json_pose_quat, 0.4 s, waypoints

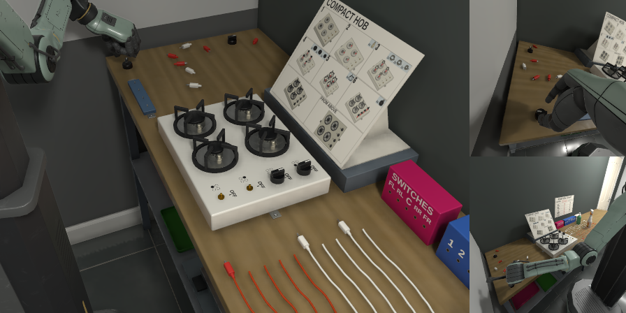R 729 -190 871, 28 -6 -96, -22 -98 0, 18, tips 19 30 149, 20 82 150, 8 52 89, -13 48 80. Base. Camera -621 -313 1559, 76 -12 -64, -15 -99 1
{"arm": {"position": [0.729, -0.190, 0.871], "rotation": [0.016, 0.983, -0.109, 0.146], "gripper": 0.018, "thumb": [0.019, 0.030, 0.149], "index": [0.020, 0.082, 0.150], "middle": [0.008, 0.052, 0.089], "ring": [-0.013, 0.048, 0.080]}, "base": [0.000, 0.000, 0.000]}

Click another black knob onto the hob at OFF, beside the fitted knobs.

{"arm": {"position": [0.731, -0.190, 0.871], "rotation": [0.015, 0.984, -0.104, 0.147], "thumb": [0.019, 0.031, 0.149], "ring": [-0.013, 0.049, 0.080]}}
